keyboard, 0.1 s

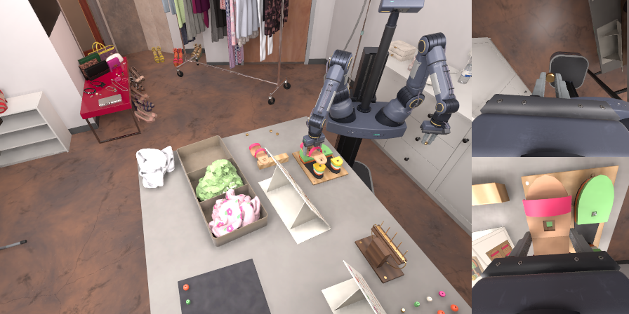R 362 1133 1128, 0 100 1, 95 -1 30, 77. L 936 1036 1064, 0 100 0, -98 0 22, 18. Base. Camera 1241, -5 71 70, 100 7 0

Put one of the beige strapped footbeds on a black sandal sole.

R> f2 x10 L> x18
